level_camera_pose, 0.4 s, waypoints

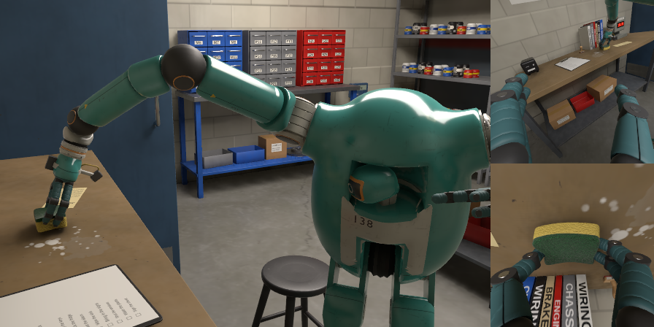R -466 407 1011, -36 91 -19, 45 -1 -89, 75, tips 0 -51 145, 12 42 147, -12 40 147. L 341 259 684, -99 13 0, 3 29 96, 126, tips 0 75 145, 12 -74 147, -12 -74 147. Camera 446, 0 27 96, 100 1 0
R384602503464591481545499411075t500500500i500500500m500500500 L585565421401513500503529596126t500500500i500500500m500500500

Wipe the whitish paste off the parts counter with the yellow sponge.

R382604503463591481545499411060t500505500i500497500m500497500
